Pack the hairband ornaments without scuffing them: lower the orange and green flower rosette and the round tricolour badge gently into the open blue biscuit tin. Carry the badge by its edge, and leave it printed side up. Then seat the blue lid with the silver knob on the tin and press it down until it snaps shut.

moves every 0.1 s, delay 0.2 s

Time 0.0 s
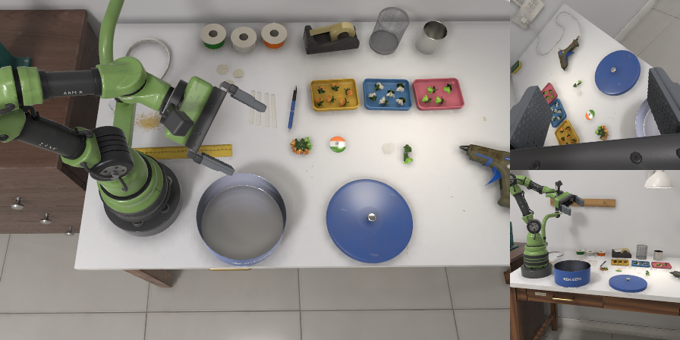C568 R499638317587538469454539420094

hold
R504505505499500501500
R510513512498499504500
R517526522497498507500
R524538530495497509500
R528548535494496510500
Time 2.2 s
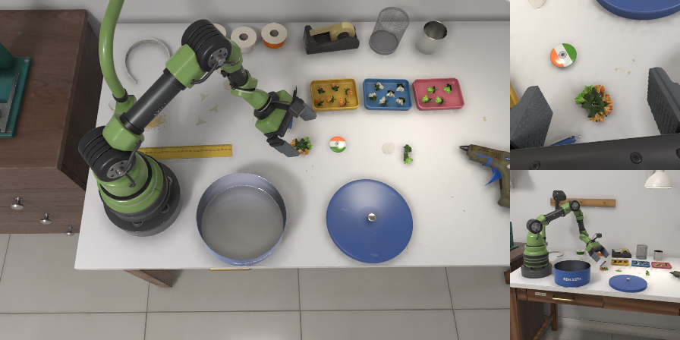C568 R531717357571563468458500409094

hold
hold
hold
R505510500500500500480
R509520500500500500471
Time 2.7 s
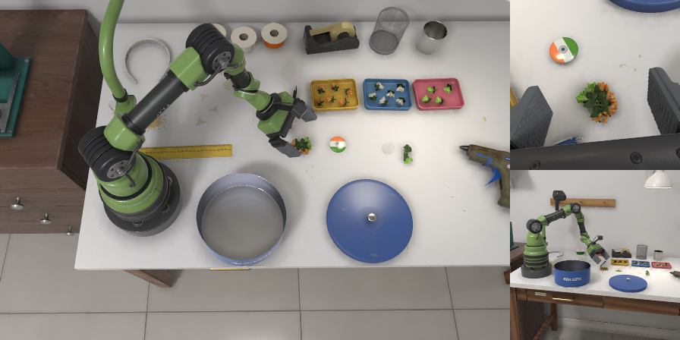C568 R531718358571563468459500409094

R510527499
R507527499
R504523500
R502518500
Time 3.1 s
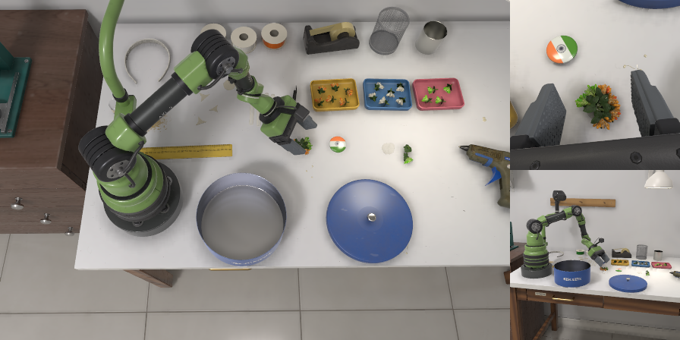C568 R534724358571563468459500409065

R500511500
hold
R500502500
hold
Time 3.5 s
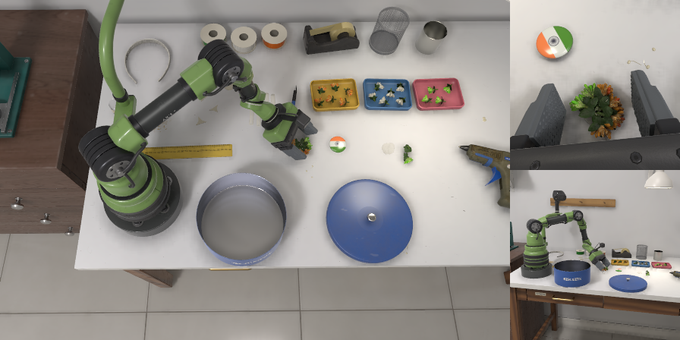C568 R534730358571563468459500409065

hold
R500500500500500500480
hold
hold
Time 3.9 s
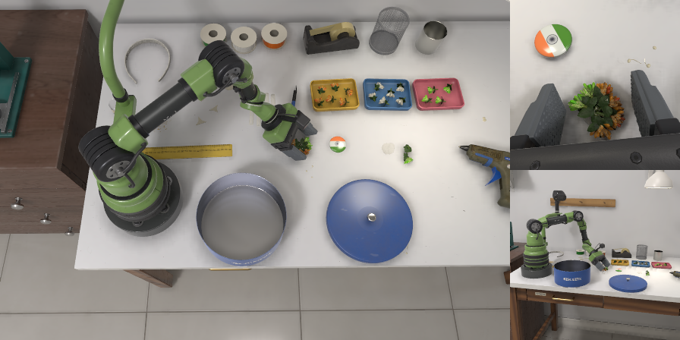C568 R534730358571563468459500409064

hold
hold
hold
hold
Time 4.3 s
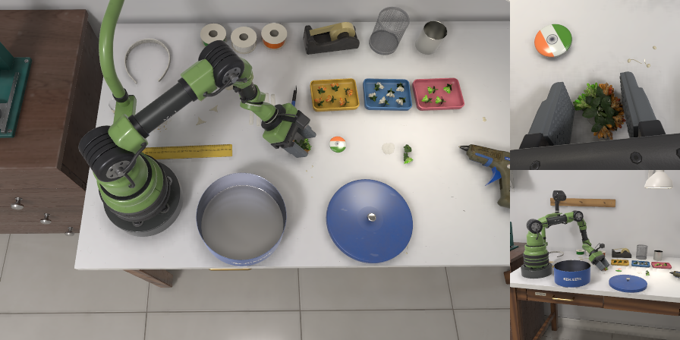C568 R534730358571563468459500409046

R499489499
R498477497500501500500
R493464489501504501500
R486457478502508503500
R479455467502512505500
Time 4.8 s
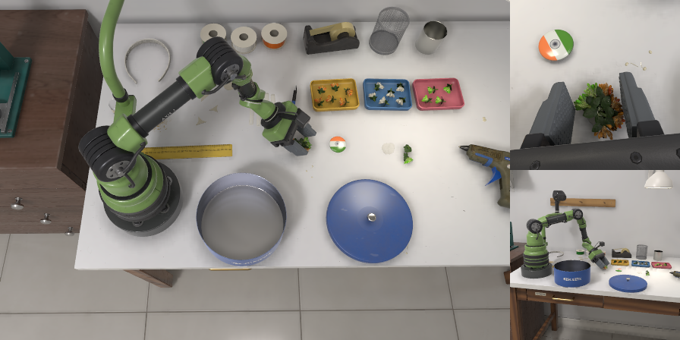C568 R534724357570563468458500409046

R473458458503514506500
R469461453503516506500
R467465450504517506500
R465471447505519506500
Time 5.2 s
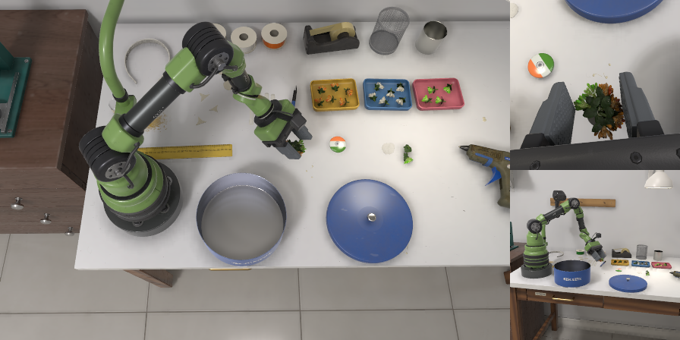C568 R526710345561569461446500416046

R464478445505520506500
R462487443505520507500
R461496443506520507500
R462505445506520506500
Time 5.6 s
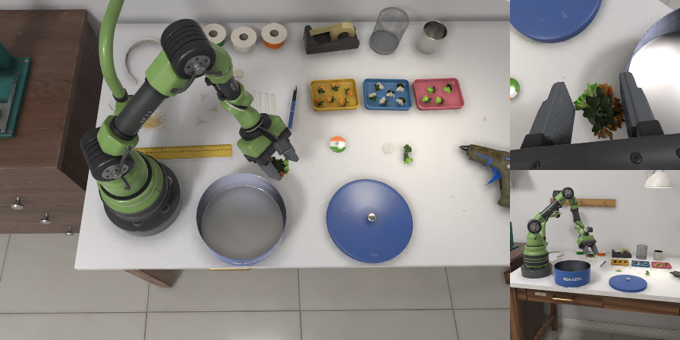C568 R515702327547575454430501429046

R465512450506518505500
R471513459505515504500
R478512470503511503500
R487508482502507502500
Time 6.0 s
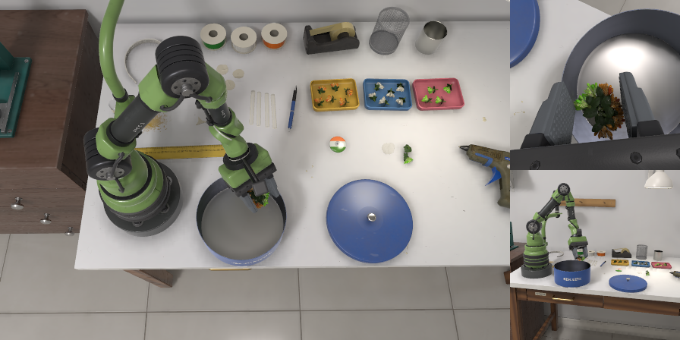C568 R504704310533581451417500444046

hold
hold
hold
hold
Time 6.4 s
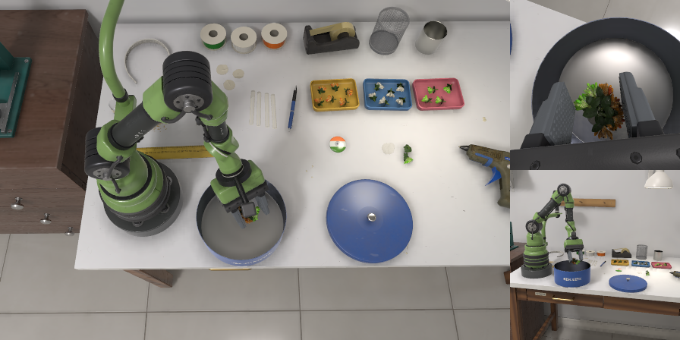C568 R500706306529582451414500449046

R500511500
R500524500
R500538500
R500546500
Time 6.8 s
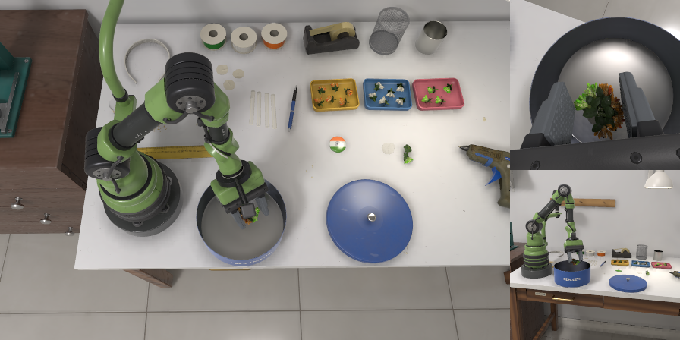C568 R500709306529582451414500450046

R500545500
R500540500
R500529500
R500520500
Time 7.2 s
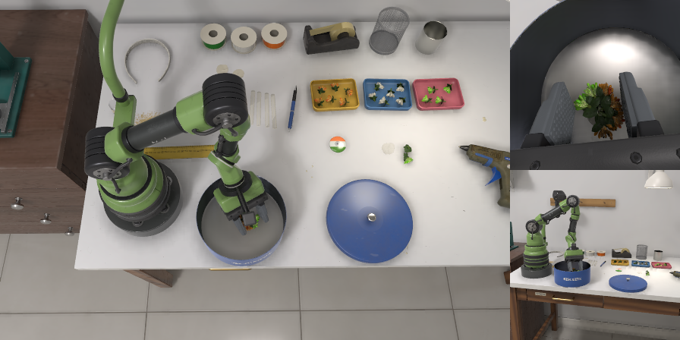C568 R501723305529582450414500450046

R500514500
R500511500
hold
R499504500
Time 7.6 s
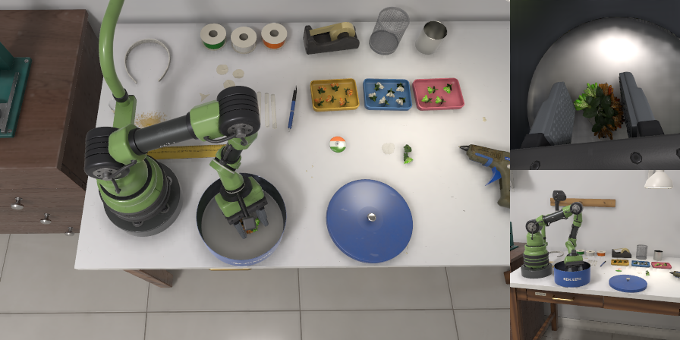C568 R501729305529582451414500450046

hold
R500501500
hold
hold
R500500500
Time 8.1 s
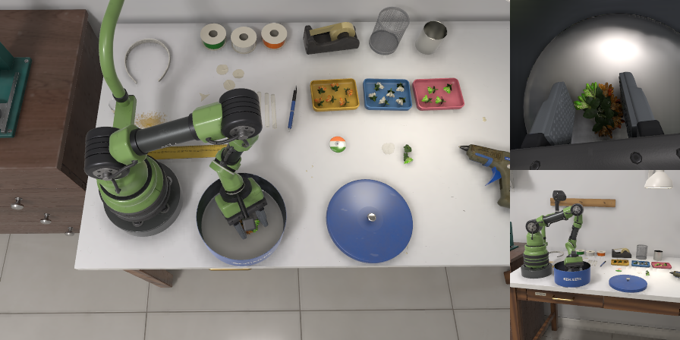C568 R501730305529582451414500450046

hold
hold
hold
R500500500500500500514
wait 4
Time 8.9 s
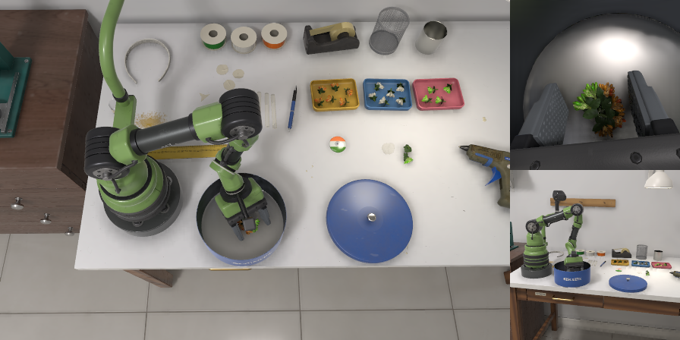C568 R500730305529582451414500450060

hold
R500489500
R500477500
R502461502
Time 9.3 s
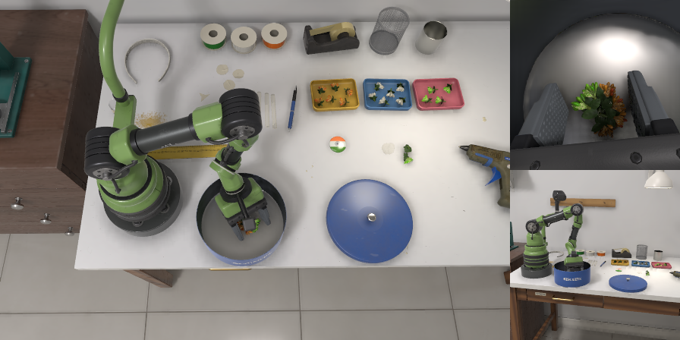C568 R501729305529582451414500449060

R505450505499499500500
R514446514497497499500
R524449523496495497503
R534461534495492496500
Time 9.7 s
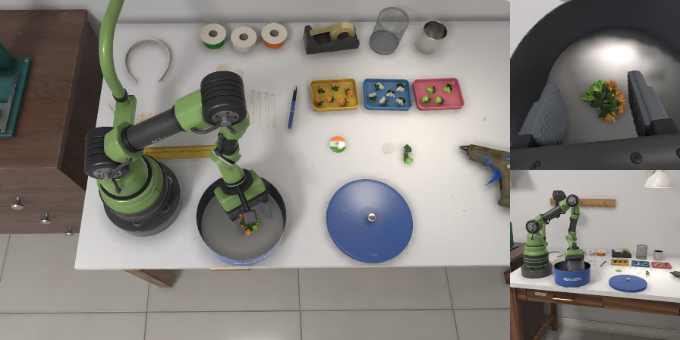C568 R502715307530581450414500449060

R542473542494490495500
R546484547493489495500
R549491549492489494500
R549497550492489494500
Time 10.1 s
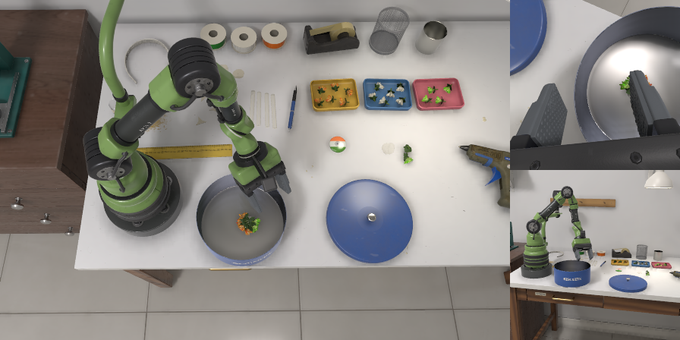C568 R515704319539576448420500441063

R549502550493488493503
R549508550493488493500
R548514549494488493500
R547521548494489493500
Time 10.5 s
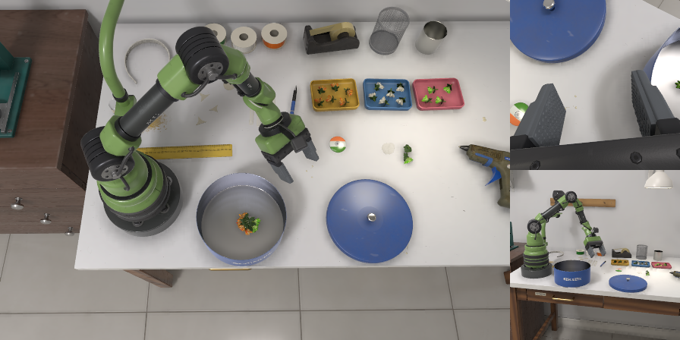C568 R530704335550568447428500431066

R545526546494489493500
R542529543495490493500
R539529539495490494500
R531525532497492495500
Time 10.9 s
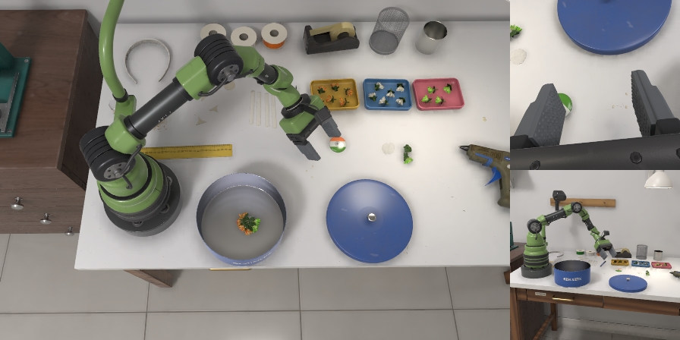C568 R545711350561561449436500423066

R523519524497494496500
R514511514499496497500
R507506507
hold
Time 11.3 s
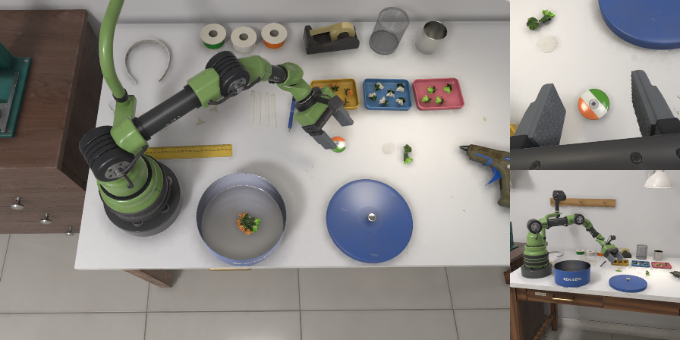C568 R554718359567556451442499419066

hold
hold
hold
R504511498500500500494
R507520496500500500488
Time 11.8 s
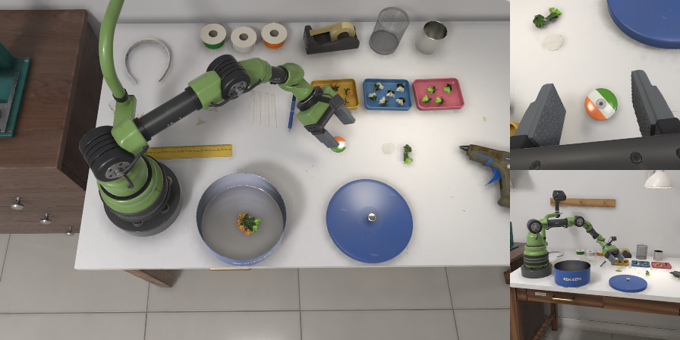C568 R554718360568556452443500418066

R508527495
R506527496
R504523497
R502518499
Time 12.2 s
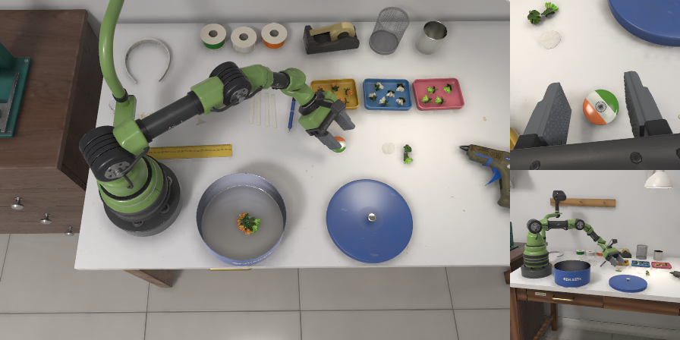C568 R556725359568556452443500418054

R501511500
R500506500
hold
hold
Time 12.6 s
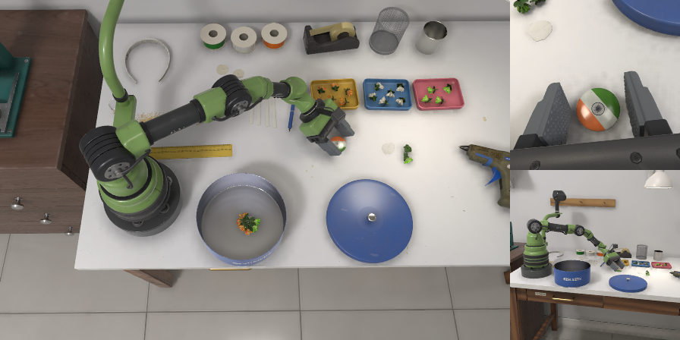C568 R557730358568556452442500418054

R500502500500500500497
R500502500500500500496
hold
R500502500500500500497
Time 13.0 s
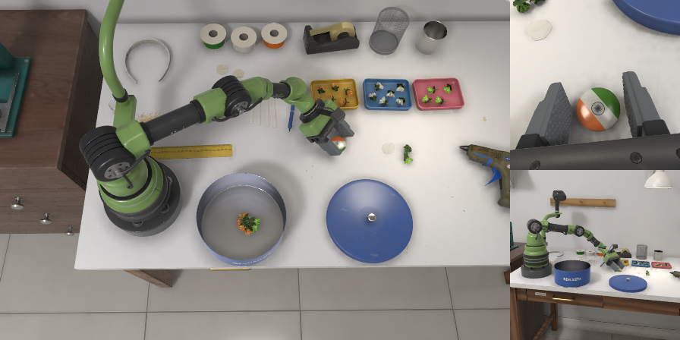C568 R557730358568555452442500418050

hold
R499502499500500500497
hold
R499502499500500500497
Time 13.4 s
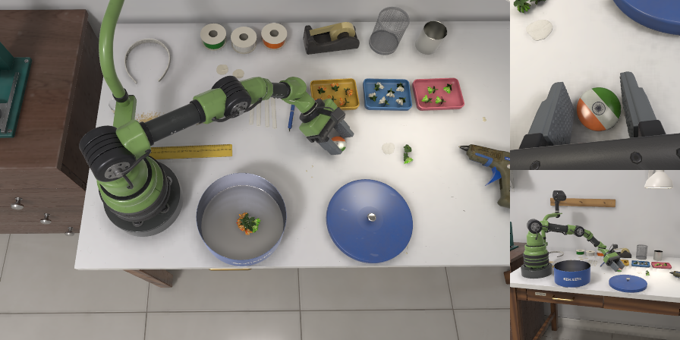C568 R557730358568555452443500418045

hold
hold
R500502500501500501497
hold
R500502500500500501496
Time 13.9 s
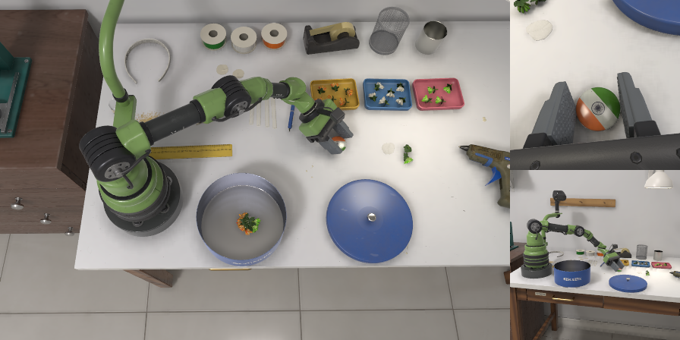C568 R557730358568555452442500418042

R500502500500500500508
hold
hold
hold
hold
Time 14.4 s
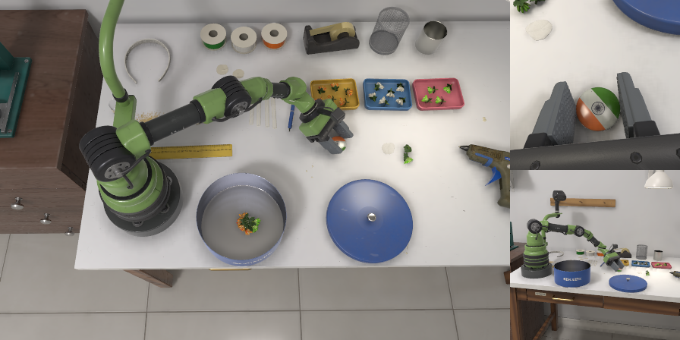C568 R557730358568555452442500418042

hold
R499491499
R497479496500501501500
R489466487501505501500
R478460476501510501500
R467462465501515501500
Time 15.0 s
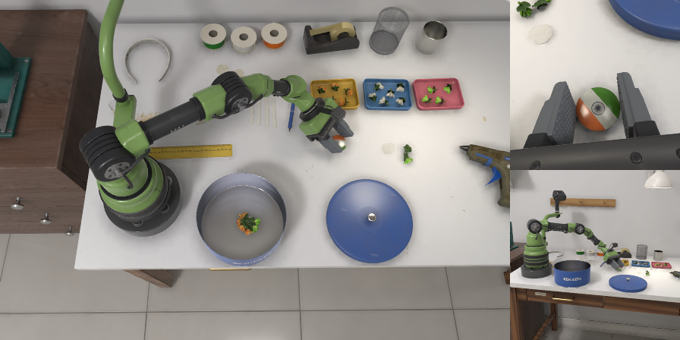C568 R556725357567556451441500419042

R460466457501518502500
R456472452501520502500
R453475450502521502500
R452477450502521502500
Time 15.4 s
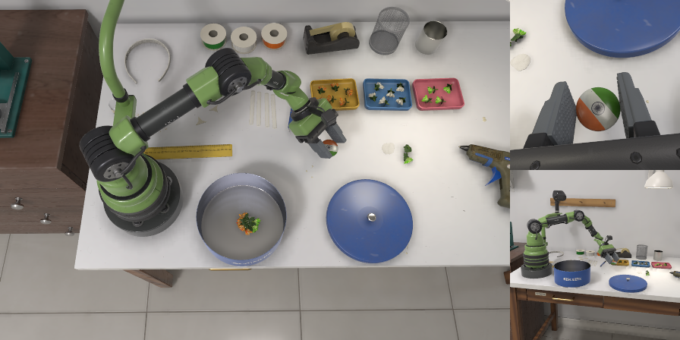C568 R545714345557558442428500430042

R452478450502522502500
R451480449502522502500
R451483449502522502500
R450488449502522501500
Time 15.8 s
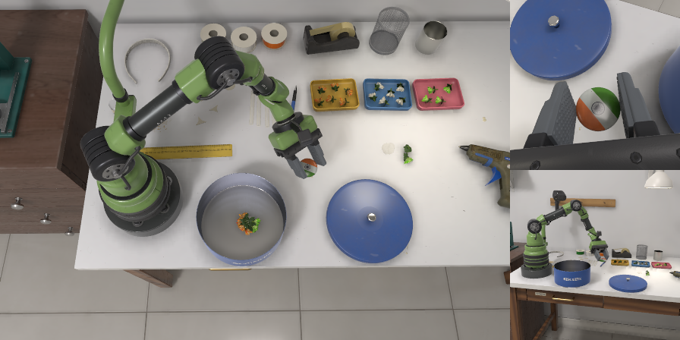C568 R529706328541561432414501449042

R449492449502523501500
R449497448502523501500
R449501449502523501500
R451504451502522501500
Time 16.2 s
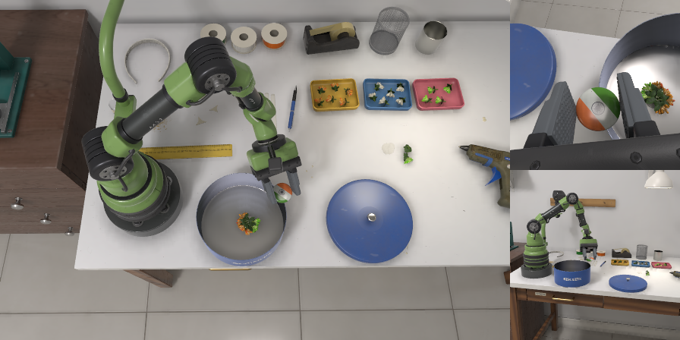C568 R513703311523563426404501471042

R454505455502520501500
R463505464502516501500
R472504473501512501500
R483502484500508500500
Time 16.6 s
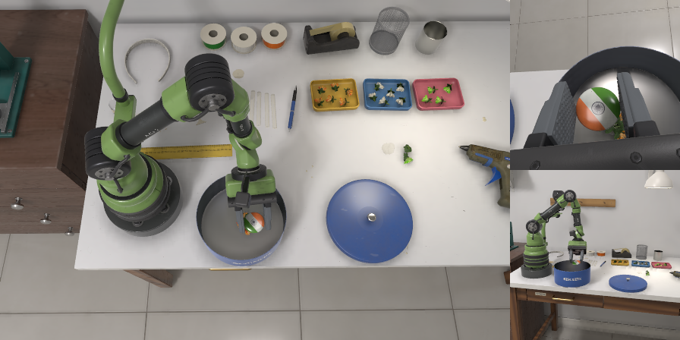C568 R499705296506565425400500493042

R492501492500504500500
hold
hold
hold
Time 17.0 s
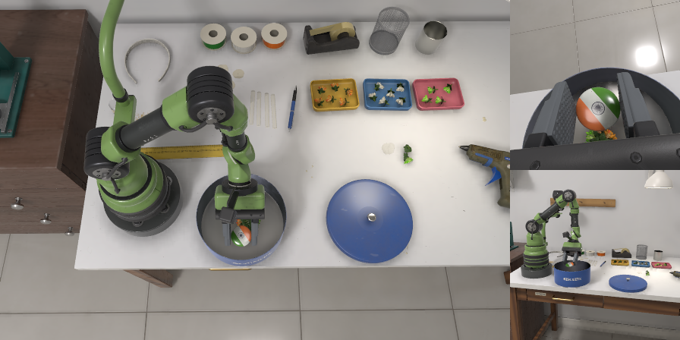C568 R495705292500566425400500499042

R500511500
R500524500
R500539500
R499547500
R499545500
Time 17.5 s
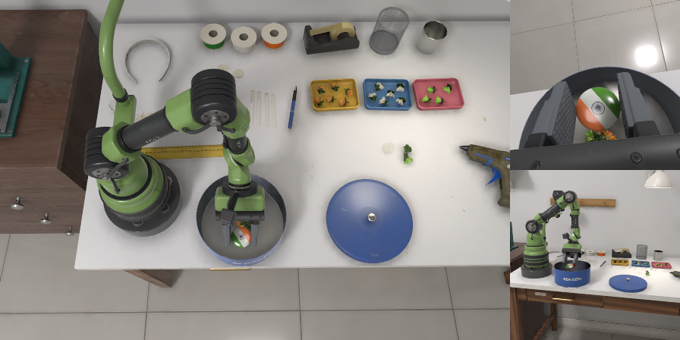C568 R495710292500566424400500500042

R499539500
R500529500
R500520501
R500514501
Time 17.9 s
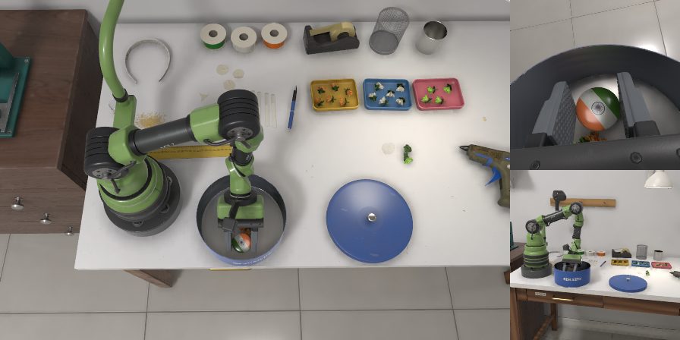C568 R494725292500565424400500500042

R500511501
R500507500
R500504500
hold
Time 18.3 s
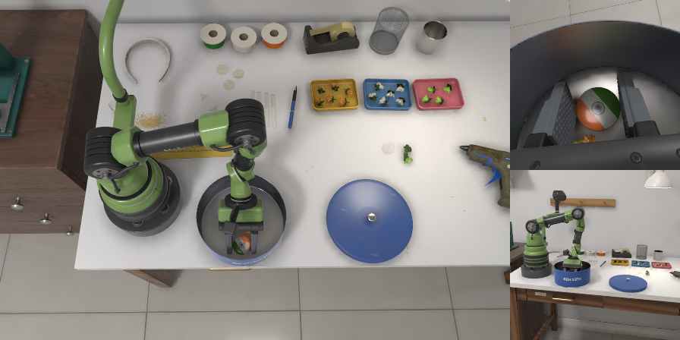C568 R494729292500566425400500500042

hold
hold
R500500500500500500510
hold
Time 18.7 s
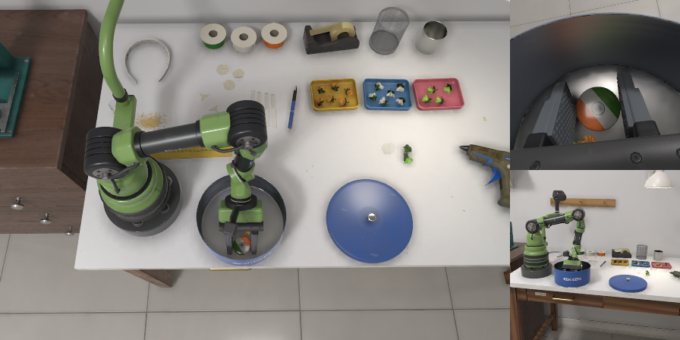C568 R494729292500566425400500500042

hold
hold
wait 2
R500489500
R500477500
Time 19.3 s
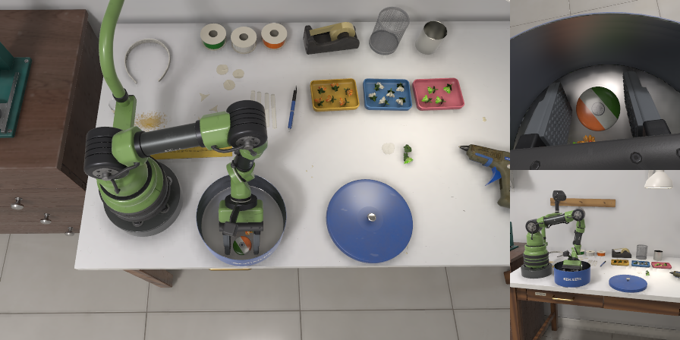C568 R494729292500566425400500500052

R503461500500499500500
R507450501500498500500
R518446503499494500500
R531448506498489500503
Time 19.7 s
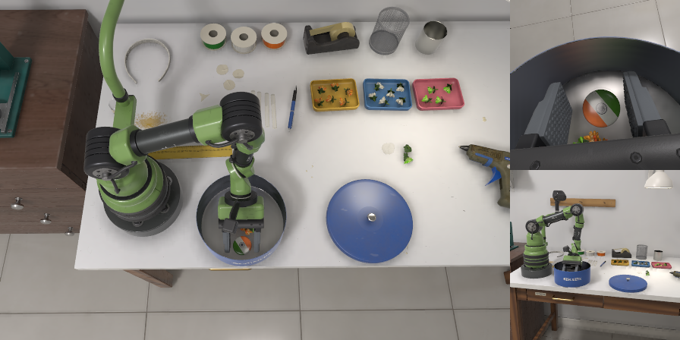C568 R495719293501566425400500499052

R546460510497484500500
R556472512497481500500
R563484514497478499500
R565491515497477499500
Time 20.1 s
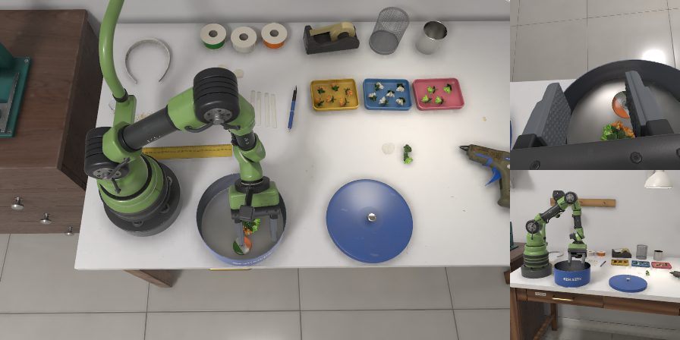C568 R508705295512564425401500484055

R567496515497477499500
R567499516497477499504
R567503516498476498500
R567508516498476498500
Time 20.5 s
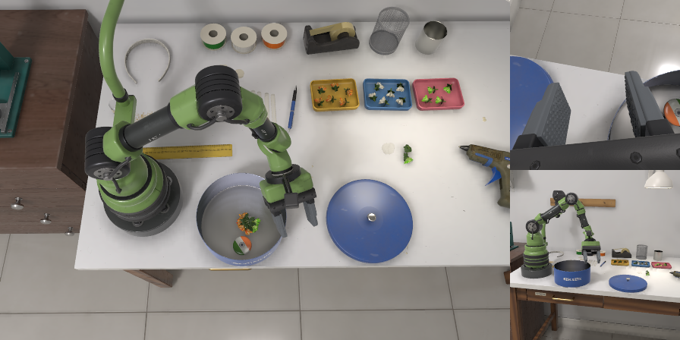C568 R529703300531562428408499460058

R566513516498476498500
R566517517498476498500
R563519517498477498500
R558520516498479498503
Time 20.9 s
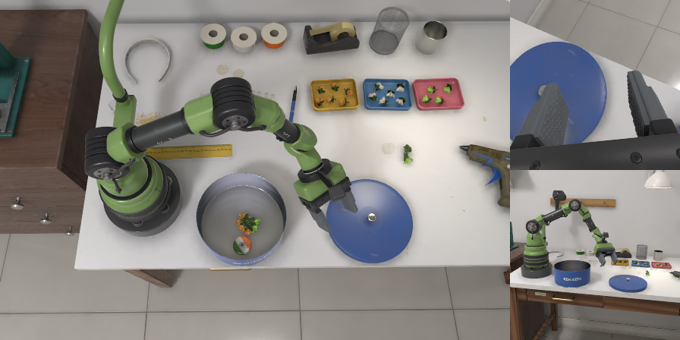C568 R551706305550560437422500438059

R547517512499483498500
R535513509499487498500
R521508506
R511505503500495499500
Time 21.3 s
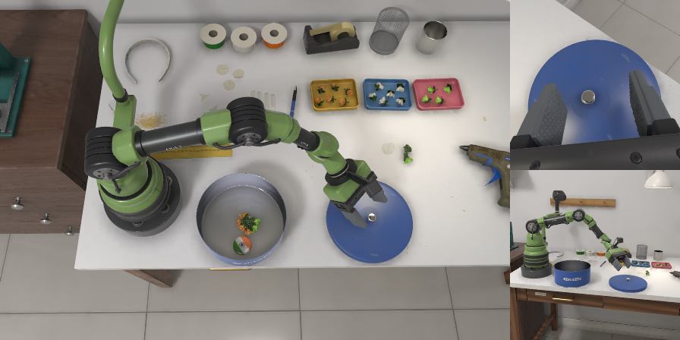C568 R567712310562558447436500423062

R504502501
hold
hold
hold
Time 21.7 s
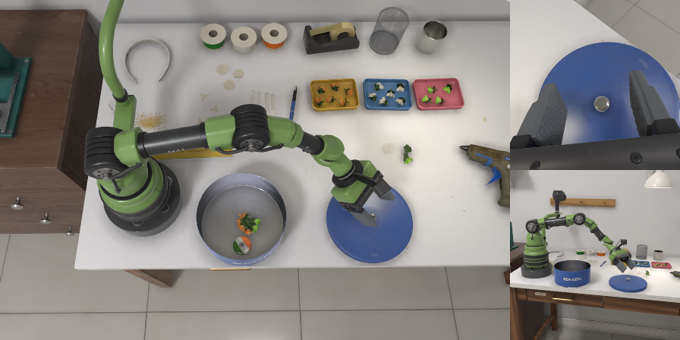C568 R569713310565558450439500421062

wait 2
R503511497500500500497
R506520494500500500496
R506527493500500500497
R505527495
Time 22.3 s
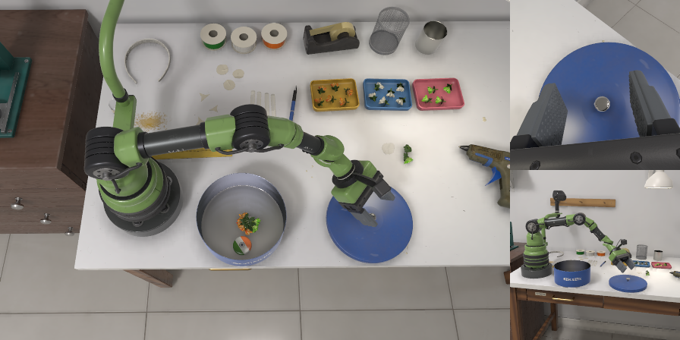C568 R570714310565558450439500421058

R503523497500500500497
R501518499
R500512500500500500497
hold
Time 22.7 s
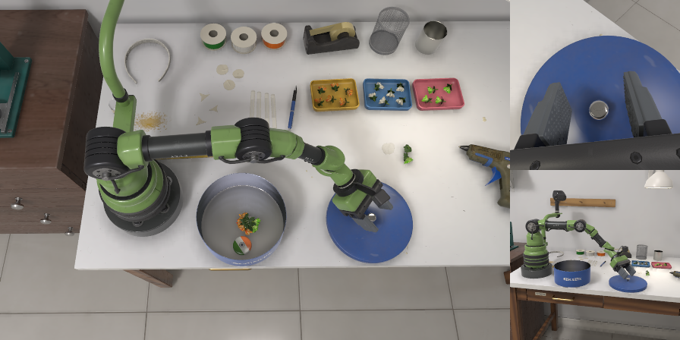C568 R572723308565557450439500421053

R500502500500500500497
hold
R500500500500500500497
hold
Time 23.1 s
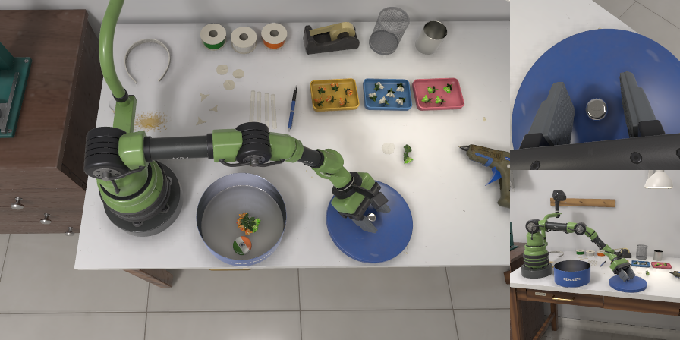C568 R572725308565557450439500421047

R500500500500500500497
hold
R500500500500500500460
hold
